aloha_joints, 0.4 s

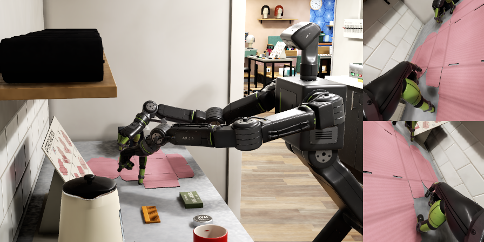R joints 58 27 -16 46 62 -67 -61, 690 -325 7, 25 0 -97, 67 72 17, 34, tips 14 13 111, 15 81 113, 6 44 74, -10 40 66, -22 39 60. L joints 80 16 -84 51 89 -37 -24, 702 37 23, 26 -5 -96, -60 77 -20, 70, tips 12 10 123, 15 -105 124, 6 -43 74, -10 -40 66, -21 -39 60. Torso joints 395. Base. Camera 815 1769 576, -17 -97 -20, -99 17 0
[1.391, 0.283, -1.473, 0.894, 1.555, -0.639, -0.419, 0.73, 0.012, 0.010, 0.123, 0.015, -0.105, 0.124, 0.006, -0.043, 0.074, -0.010, -0.040, 0.066, -0.021, -0.039, 0.060, 1.011, 0.475, -0.283, 0.809, 1.088, -1.170, -1.063, 0.36, 0.014, 0.013, 0.111, 0.015, 0.081, 0.113, 0.006, 0.044, 0.074, -0.010, 0.040, 0.066, -0.022, 0.039, 0.060, 0.395, 0.000, 0.000, 0.000]

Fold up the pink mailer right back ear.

[1.396, 0.444, -1.551, 1.249, 1.329, -0.596, -0.074, 0.75, 0.019, 0.013, 0.123, 0.015, -0.106, 0.124, 0.006, -0.043, 0.074, -0.010, -0.040, 0.066, -0.021, -0.039, 0.060, 0.799, 0.574, -0.234, 1.169, 1.105, -1.224, -0.901, 0.38, 0.015, 0.011, 0.112, 0.015, 0.081, 0.113, 0.006, 0.044, 0.075, -0.010, 0.040, 0.066, -0.021, 0.039, 0.060, 0.395, 0.000, 0.000, 0.000]
